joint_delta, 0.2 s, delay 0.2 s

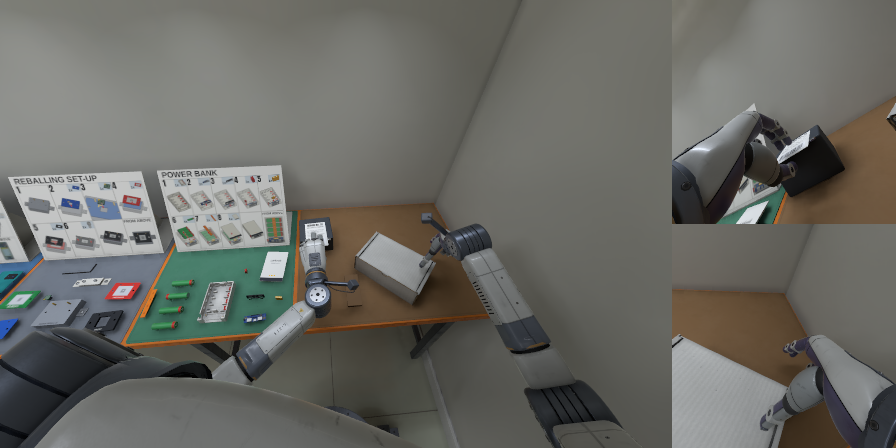R joints 34 19 -36 90 16 -76 59, 633 -125 104, 2 27 -96, 94 -32 -7, 96, tips 15 -13 123, 24 105 125, 6 106 125, -10 40 66, -22 39 60. L joints -2 12 -25 97 -79 -53 91, 563 238 83, 70 36 -61, -55 -28 -79, 26, tips 15 -27 125, 24 -67 125, 6 -67 126, -10 -40 66, -21 -39 60. Torso joints 782. Base. Camera 127 25 692, 66 22 -72, 31 -95 0

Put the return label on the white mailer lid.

R500500500499500500500500t500500500i500501500m500500500r500500500l500500500 L513501505488508508498498t500498500i500501500m500502500r500500500l500500500
